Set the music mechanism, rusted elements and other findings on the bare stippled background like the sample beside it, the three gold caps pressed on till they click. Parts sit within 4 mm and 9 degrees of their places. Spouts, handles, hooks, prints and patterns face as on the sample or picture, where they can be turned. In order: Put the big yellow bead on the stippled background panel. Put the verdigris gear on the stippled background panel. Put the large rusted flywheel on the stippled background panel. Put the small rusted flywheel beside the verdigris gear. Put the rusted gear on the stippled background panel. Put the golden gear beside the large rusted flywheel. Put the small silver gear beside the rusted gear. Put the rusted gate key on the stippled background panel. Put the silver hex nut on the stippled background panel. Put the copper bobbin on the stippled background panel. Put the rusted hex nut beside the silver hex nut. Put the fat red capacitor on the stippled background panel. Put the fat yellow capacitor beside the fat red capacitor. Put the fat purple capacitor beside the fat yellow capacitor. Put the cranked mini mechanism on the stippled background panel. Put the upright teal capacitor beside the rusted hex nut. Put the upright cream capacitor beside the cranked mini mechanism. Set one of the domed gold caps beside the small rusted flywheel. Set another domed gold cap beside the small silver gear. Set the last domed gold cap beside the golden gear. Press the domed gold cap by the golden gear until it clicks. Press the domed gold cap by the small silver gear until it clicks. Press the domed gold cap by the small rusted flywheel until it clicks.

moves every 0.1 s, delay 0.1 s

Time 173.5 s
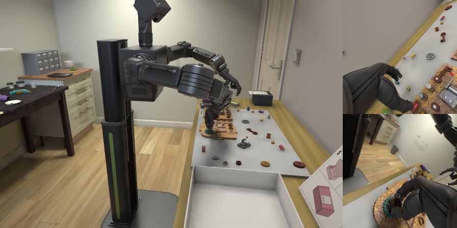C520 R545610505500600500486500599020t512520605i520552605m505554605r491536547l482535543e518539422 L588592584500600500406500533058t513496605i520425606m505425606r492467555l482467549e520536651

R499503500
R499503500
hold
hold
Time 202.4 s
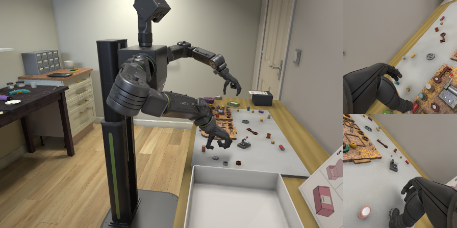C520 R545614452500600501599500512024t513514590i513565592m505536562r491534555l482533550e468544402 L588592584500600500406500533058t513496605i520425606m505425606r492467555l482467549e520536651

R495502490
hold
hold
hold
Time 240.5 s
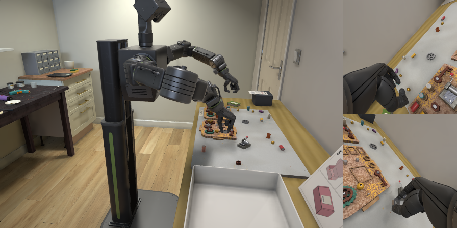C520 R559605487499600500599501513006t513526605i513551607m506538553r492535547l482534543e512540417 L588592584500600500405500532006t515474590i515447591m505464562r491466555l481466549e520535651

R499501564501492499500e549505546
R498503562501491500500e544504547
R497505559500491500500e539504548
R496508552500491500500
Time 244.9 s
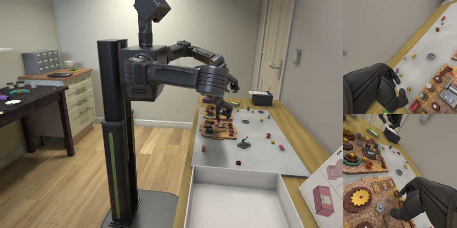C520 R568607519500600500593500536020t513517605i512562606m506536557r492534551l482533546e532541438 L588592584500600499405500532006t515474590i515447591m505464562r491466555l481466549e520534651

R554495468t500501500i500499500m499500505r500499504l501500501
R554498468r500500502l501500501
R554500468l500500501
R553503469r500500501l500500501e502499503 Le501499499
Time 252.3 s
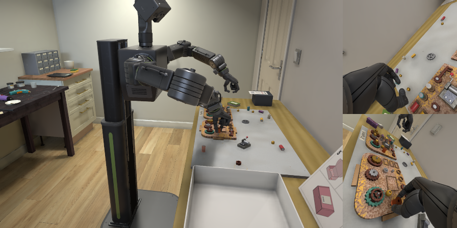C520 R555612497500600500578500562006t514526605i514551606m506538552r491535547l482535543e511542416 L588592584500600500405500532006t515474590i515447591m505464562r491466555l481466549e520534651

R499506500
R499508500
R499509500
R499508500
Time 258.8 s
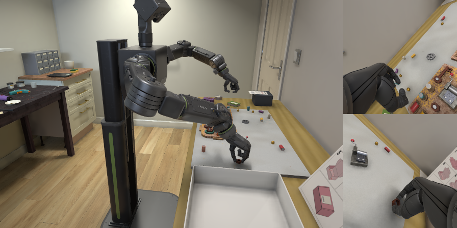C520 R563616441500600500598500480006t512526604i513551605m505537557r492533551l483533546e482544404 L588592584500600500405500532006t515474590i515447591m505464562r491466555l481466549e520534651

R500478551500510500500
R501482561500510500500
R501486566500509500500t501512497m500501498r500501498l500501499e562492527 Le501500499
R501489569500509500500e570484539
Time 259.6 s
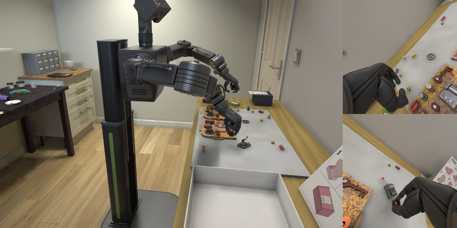C520 R565605482500600500591500458006t512525605i513551605m505538553r492534548l482534543e523532428 L588592584500600500405500532006t515474590i515447591m505464562r491466555l481466549e520534651

R501499569500508500500e547464587
R500502569500509500500e537471591
R500504566500509500500e525474591
R499507559500510500500e516484582
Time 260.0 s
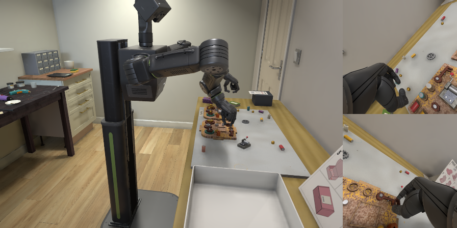C520 R566605503500600500587500450006t513526604i513551605m505538553r492535547l482535543e536523450 L588592584500600500405500532006t515474590i515447591m505464562r491466555l481466549e520534651

R499509550501509500500e510498565
R499513536501509500500e508513544
R500514523501508500500
R499511511
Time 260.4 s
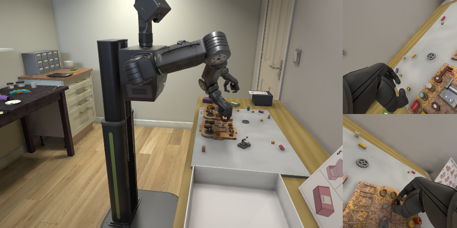C520 R566609522500600500579500439006t513526604i513551605m505538553r492535547l482535543e541522477 L588592585500600499405500532006t515474590i515447591m505464562r491466555l481466549e520534651

R499505505
hold
hold
hold
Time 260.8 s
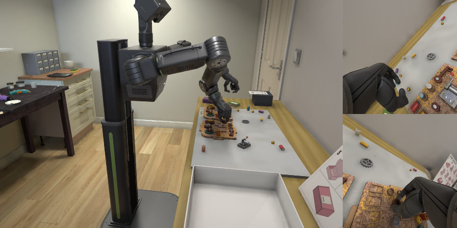C520 R566611524500600500578500437006t513526604i513551605m505538553r492535547l482535543e542523478 L588592584500600499405500532006t515474590i515447591m505464562r491466555l481466549e520534651

R499500498500502500500
R498501498
R498503498500502500500
R498503499
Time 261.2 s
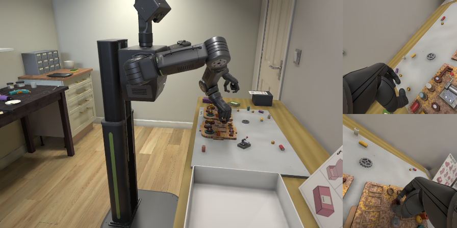C520 R566612524500600500576500435006t513526604i513551605m505538553r492535547l482535543e542524478 L588592584500600499405500532006t515474590i515447591m505464562r491466555l481466549e520534651

R499503499
R499503499
R499504499
R499506499
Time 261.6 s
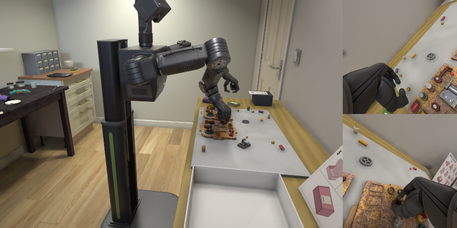C520 R566613524500600500576500435006t513526604i513551605m505538553r492535547l482535543e542525479 L588592584500600499405500532006t515474590i515447591m505464562r491466555l481466549e520534651

R499507499
R499507499
hold
hold
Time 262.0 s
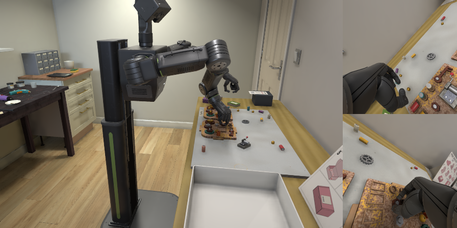C520 R566616524500600500576500435006t513526604i513551605m505538553r492535547l482535543e542527479 L588592584500600499405500532006t515474590i515447591m505464562r491466555l481466549e520534651

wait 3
R499501499t500506498i501494498
Rt500501500i500499500
R499502499t500499500i500501500
R499500499t500499500i500502500
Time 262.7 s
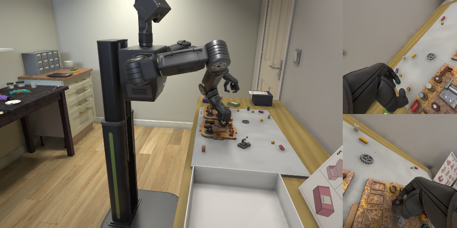C520 R566616524500600500576500435008t513524605i513551605m505538553r492535547l482535543e543527479 L588592584500600499405500532006t515474590i515447591m505464562r491466555l481466549e520534651

R499494499t500498500i499503500
R501487497500498500500t500498500i499504500
R508480489500493500500t500495500i500507500m500499504r500499502l500499503e495479486
R517479478500488500500t500497500i500505500r500499505e493474476
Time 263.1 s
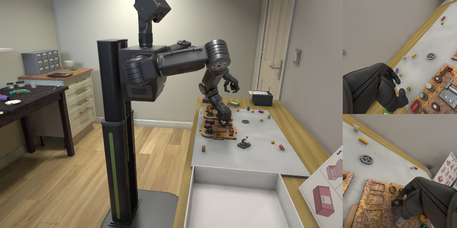C520 R566613524500600500577500436012t513522605i512555605m505538553r492535547l482535543e542524477 L588592584500600499405500532006t515474590i515447591m505464562r491466555l481466549e520534651

R528482465500485499500m500498504r500499504l500498505e491476465
R535487457500485500500m500500505l500500503
R539493452500487500500m500500505r499501503l500500502e491503447
R540496451500488500500m500501503r499500503l500500501e491514446
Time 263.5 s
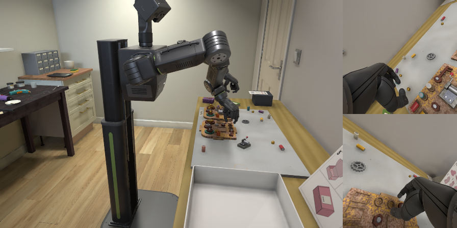C520 R574608514500600500585500448015t512519605i513559605m505536558r492534551l482533547e539518468 L588592584500600499405500532006t515474590i515447591m505464562r491466555l481466549e520534651

R541499451500489499500m500500502r500501503l500500501e490517449
R540501451500490499500r500500502e488519453
R540502451500490499500m500500501l501500501e488524458
R540503451500490499500e487527461
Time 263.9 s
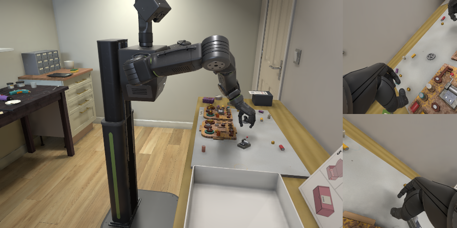C520 R590608496500600500592500461016t512519605i513559605m505536562r492534555l481534549e535525447 L588592584500600499405500532006t515474590i515447591m505464562r491466555l481466549e520534651

R540504450500489499500e489521471
R540505451500489499500e491519478
R538506454500488499500l500499501e493521483
R536507457501488499500
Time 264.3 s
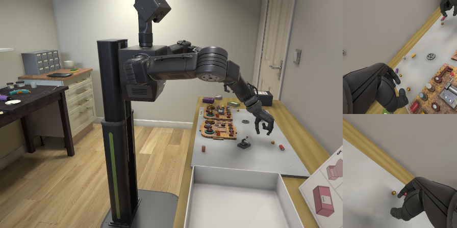C520 R604609479500600500597500474016t512519605i513559605m505536562r491534555l482533549e531531438 L588592584500600499405500532006t515474590i515447591m505464562r491466555l481466549e520534651

R530508464500488499500
R523507472500489499500
R513505484500492499500
R506502492
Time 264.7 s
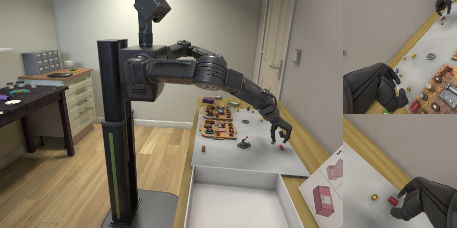C520 R614612467500600500599500488016t512519605i513559605m505536562r491534555l482532550e530537436 L588592584500600500405500532006t515474590i515447591m505464562r491466555l481466549e519534651

hold
hold
hold
R500501503
R501503506
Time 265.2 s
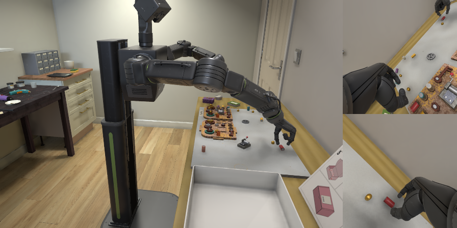C520 R615612466500600500599500490016t512519605i513559605m505536562r491534555l482532550e530537436 L588592584500600499405500532006t515474590i515447591m505464562r491466555l481466549e519534651

R502507507
R502509506
R501511504500499500500
R499512501
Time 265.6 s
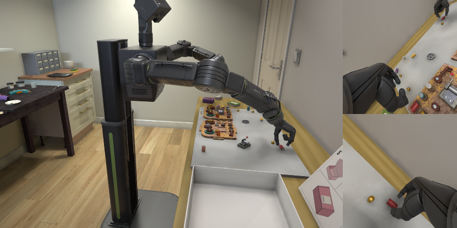C520 R616615468500600500599500490016t512519605i513559605m505536562r491534555l482532550e532539438 L588592584500600499405500532006t515474590i515447591m505464562r491466555l481466549e520534651

R499510500
R498508499
R499505500
hold
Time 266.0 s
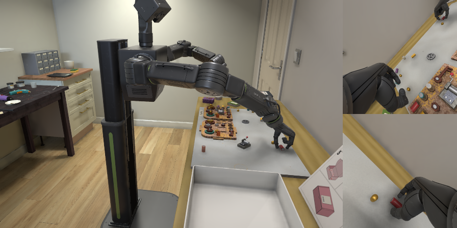C520 R616618468500600500600500491016t512519605i513559605m505536562r491534555l482532550e532541438 L588592584500600500405500532006t515474590i515447591m505464562r491466555l481466549e519534651

hold
hold
R498499499t500503500i500497500
R497497499t500506500i500495500
Ri500494500
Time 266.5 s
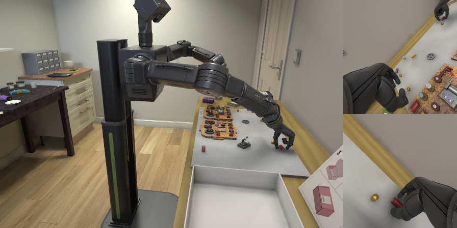C520 R616618468500600500600500491015t512520605i513559606m505536562r491534555l482532550e532541438 L588592584500600499405500532006t515474590i515447591m505464562r491466555l481466549e520534651

Rt500505500i500494500
R498498500t500505500i500494500
Rt500505500i501494500
Rt500505500i501493500
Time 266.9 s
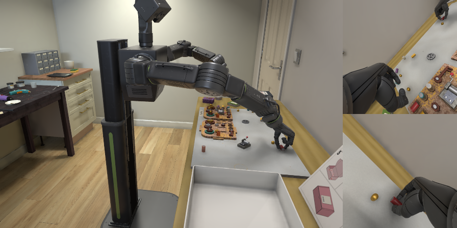C520 R615618468500600500600500490005t512527605i513552606m505536562r491534555l482532550e532541438 L588592584500600499405500532006t515474590i515447591m505464562r491466555l481466549e519534651

Rt501504498i501495498
Rt501509497i501491496m500500498r500500498l501501498
R499499500i501491496m500500497
R499494500t501511497i502490497r500500498l501500498
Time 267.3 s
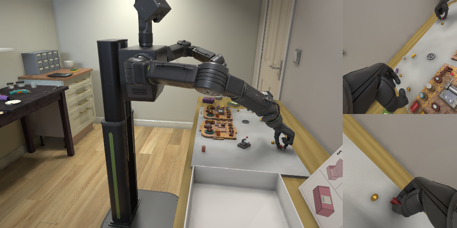C520 R615618468500600500600500490003t513527605i513550605m505536561r491534554l482533549e532541438 L588592584500600499405500532006t515474590i515447591m505464562r491466555l481466549e520534651

R498489501m500500497r500500498l500500498
R494483507500501500500r500500498l500500498
R489479515e499484500
R482478528500502500500m500500497r500500498l500500498e500483502
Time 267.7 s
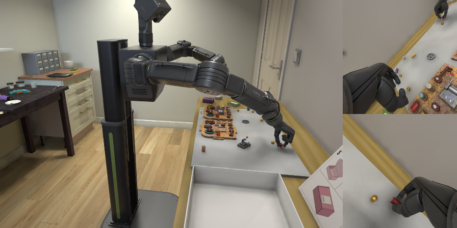C520 R615614470500600500599500490003t512527605i514550606m505536558r492534552l482533546e531538437 L588592584500600500405500532006t515474590i515447591m505464562r491466555l481466549e519534651

R476481538e502482506
R471485547
R468487551500501500500m500500498r500501498l500501498
R466490554
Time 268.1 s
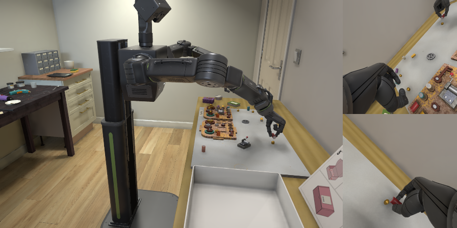C520 R607608483500600500599500488003t512527605i514550606m505536555r492534550l482533545e532532439 L588592584500600499405500532006t515474590i515447591m505464562r491466555l481466549e520534651

R465493555
R465496555500501501500t502510497m500501499r500501498l500501499e512495525
R465498555e514495531
R465499555
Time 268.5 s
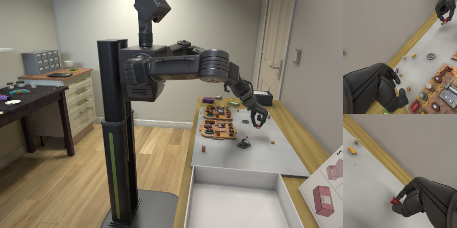C520 R596606502500600500599500487004t513527605i514550606m505537553r492535548l482535543e536530447 L588592584500600500405500532006t515474590i515447591m505464562r491466555l481466549e520534651

R465501555501501500500
R466504554
R468506551e512506539
R472508545500501500500
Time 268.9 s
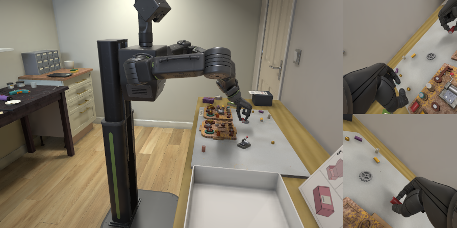C520 R586606519500600500599500486004t513527605i514550606m505538553r492536547l481535543e539531456 L588592584500600499405500532006t515474590i515447591m505464562r491466555l481466549e520534651

R476510538
R482513527500501501500
R488514517
R494510507500501500500
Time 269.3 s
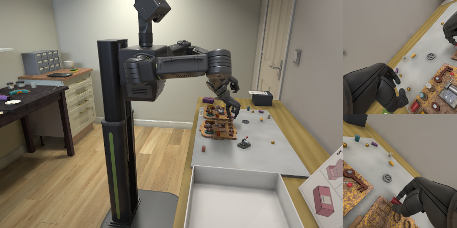C520 R577610534500600500599500485004t513527605i514550606m505538553r492536547l481535543e543535469 L588592585500600499405500532006t515474590i515447591m505464562r491466555l481466549e520534651

hold
R498501500
hold
hold
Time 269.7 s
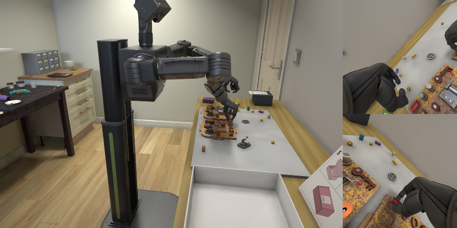C520 R576612535500600500599500484004t513527605i514550606m505538553r492536547l481535543e543536470 L588592584500600499405500532006t515474590i515447591m505464562r491466555l481466549e520534651

R499500498501501500500
R499501497501502500500
R499503497
R499503498
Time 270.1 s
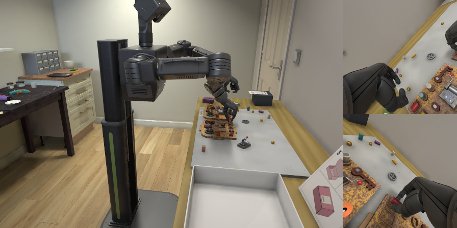C520 R576613535500600501598500483004t513527605i514550606m505538553r492536547l481535543e543536470 L588592584500600499405500532006t515474590i515447591m505464562r491466555l481466549e520534651

R499503499
R499503500
R499503499
R499503499
